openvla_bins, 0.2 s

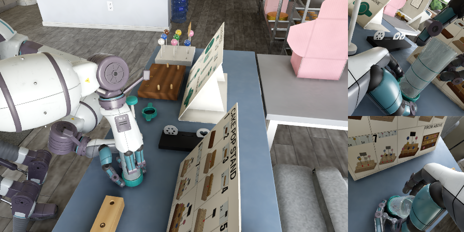R -128 101 766, -14 52 84, 35 82 -45, 67, tips 21 14 153, 34 101 155, 9 101 154. L -132 183 838, 58 77 -25, -76 41 -51, 38, tips 22 -18 153, 22 -96 154, 9 -56 79. Base. Camera 667, -1 -80 -61

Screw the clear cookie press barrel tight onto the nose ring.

129 128 129 127 64 79 141 128 128 128 128 128 128 128 128 128 128 128 128 128 128 128 48 128 128 128 128 128 128 128 128 128 128 128 128
